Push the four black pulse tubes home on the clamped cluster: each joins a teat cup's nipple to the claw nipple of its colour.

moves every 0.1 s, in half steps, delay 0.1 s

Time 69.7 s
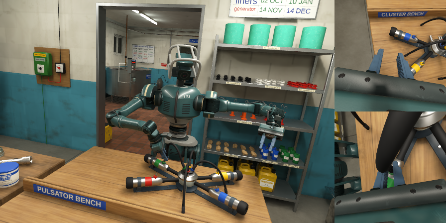C513 R508634523548586517492523403014e424592562 L623594486460571442417500556032e656566592

R494518504500498502500
R492522506502498504500
R494520504
hold
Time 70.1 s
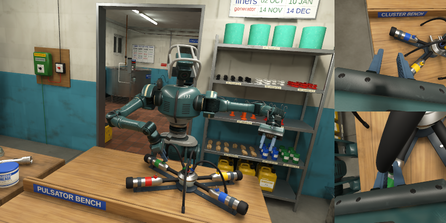C513 R508635524548586517493523403014e423592562 L623594486460571442417500556032e656566592

hold
R492526506
R488536508502500506500
R486542510502500508500
R486542510
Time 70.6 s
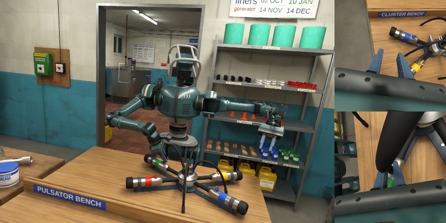C513 R507637524548586517493523403014e423593563 L623594486460571442417500556032e656566592

R486544510502498508500
R486542510
R488532508504500506500
R492522504504500504500
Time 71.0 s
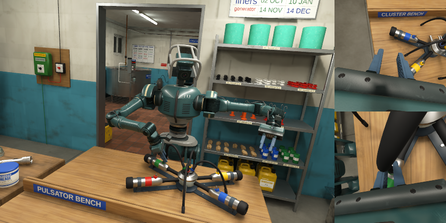C513 R507637524548586517493522403014e423593563 L623594486460570442417500556032e656566592

R496510502502500502500
R498500500502502500500
R500496498
hold
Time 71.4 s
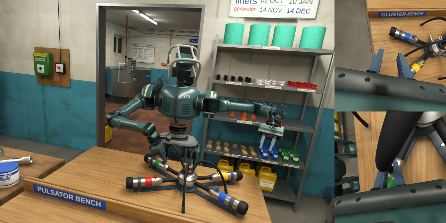C513 R507637524548586517493524403014e423593563 L623594486460571442417500556032e656566592

hold
hold
R500496498500500500510
hold
hold
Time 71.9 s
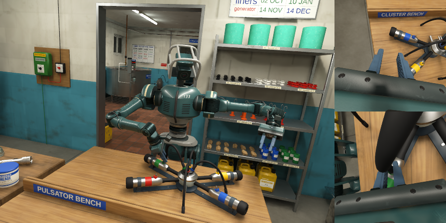C513 R507637524548586518493524403014e423593563 L623594486460571442417500556032e656566592

R498502502500500500500
R496500502 L496502498
R480492500 L480508494500502500500
R458480500500500500508 L462518486500504498500
